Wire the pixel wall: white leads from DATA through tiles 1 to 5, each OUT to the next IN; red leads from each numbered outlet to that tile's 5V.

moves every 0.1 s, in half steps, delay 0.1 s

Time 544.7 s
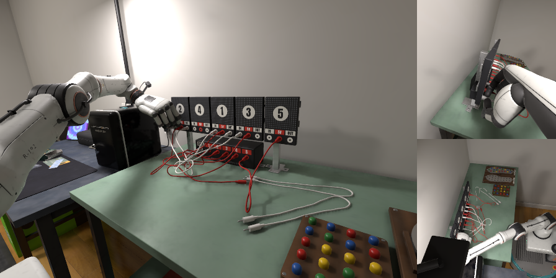C516 R456550471538590520577481439000t520555654i526579658m510564589r486561580l469559572e404511374

R500496510
R498498506
R496500502
R494500501
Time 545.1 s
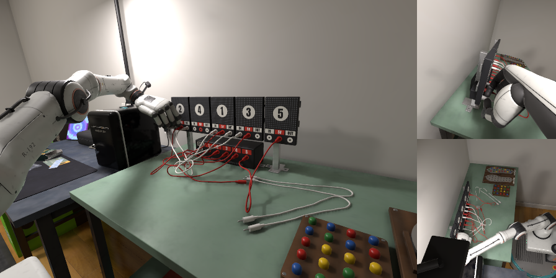C516 R456550471539590521577481439000t520555655i526579658m510564589r486561580l469559572e404509373

R498500506
R500500510
R500500510
hold
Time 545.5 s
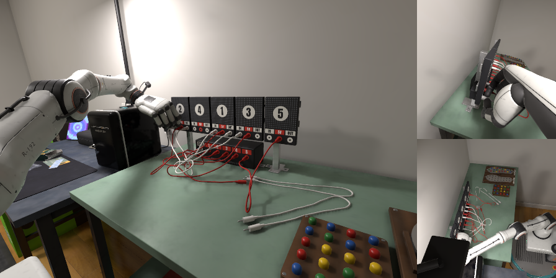C516 R456550471538590521577481439000t520555655i526579658m510564589r486561580l469559572e404508373

hold
Rt504514493i503484491
Rt500501500i500499500
Rt500499500i500501500
Rt500498500i500502500
Rt500497500i500502500
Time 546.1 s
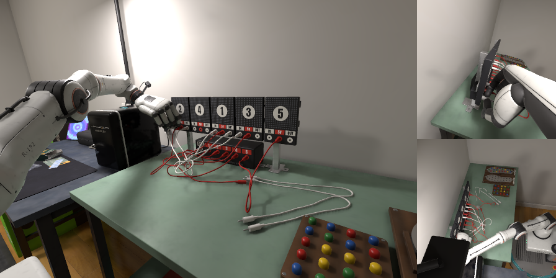C516 R456550472539590521577481439000t520554655i526580659m510564589r486561580l469559572e404509373

Rt500496500i500503500
Rt502495500i499506499m500499506r500497504l501498503
Rt503497500i499505498m500498510r500498504l501496505
Rt503499500i500502499m499498511r500497509l501497508
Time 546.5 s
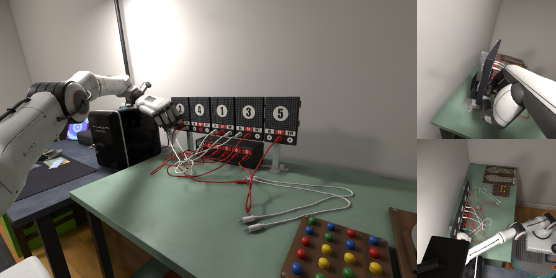C516 R456550472538590521577481440001t520551655i526583659m510564590r486561580l469559572e404509373

Rt502500500i500499499m499500508l500499504
Ri500498500m500499504r500500505l501500503
Rt501500500m500500503r500500503l501500502
Rm500500503r500500503l501499503
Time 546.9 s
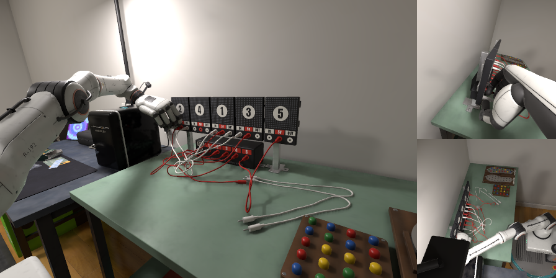C516 R456550472539590521577481440004t524549655i525586657m509561602r486558589l469556580e404509373

Rr500500503
R496498502m500501502r500500502l500500503
R494494501r500499502
R489486495
R483478486
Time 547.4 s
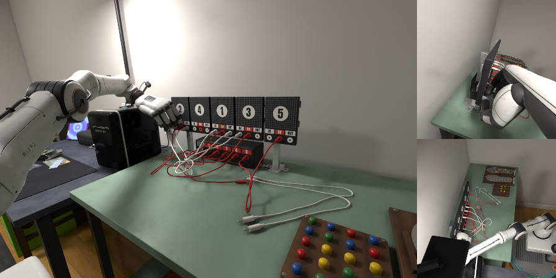C516 R456550472539590521577481440004t524549655i525586657m509561605r486558593l470555584e404508373

R478472472
R474468461497496498500
R479470453490488493500
R493478451483478486500
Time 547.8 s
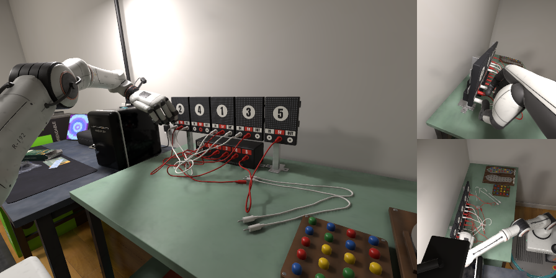C516 R452544466539590521578480441004t524549655i525585657m509562605r486557594l469555585e402497366

R511490454478468482500
R523498455474460481500
R529502452473456483500
R532504449476454485500
